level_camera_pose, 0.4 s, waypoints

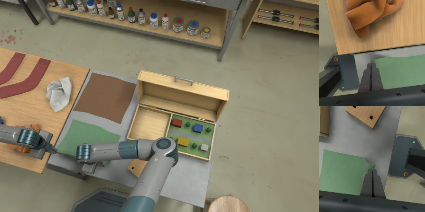R -311 1205 196, 0 100 0, -25 0 -97, 2. L -564 1205 262, 0 100 0, 25 0 97, 2. Base. Camera 1265, 0 92 40, 100 0 0
R422801299500600500475500403002 L359801316500600500525500597002 B500500500

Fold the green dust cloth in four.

R423782303500600500475500403005 L360782319500600500525500597002
